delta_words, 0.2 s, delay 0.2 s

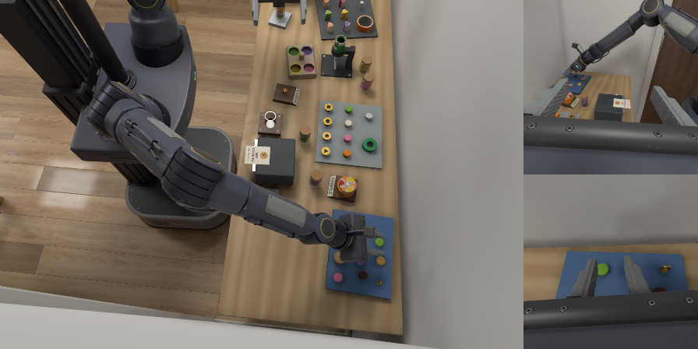R 281 954 196, 79 62 -3, -4 0 -100, 35. L 33 724 726, 0 7 -100, -100 2 0, 110. Base. Camera 1033, -2 92 38, 100 2 0

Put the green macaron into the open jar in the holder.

R down 4 near 2 tipright 1 L left 1 tipaway 0
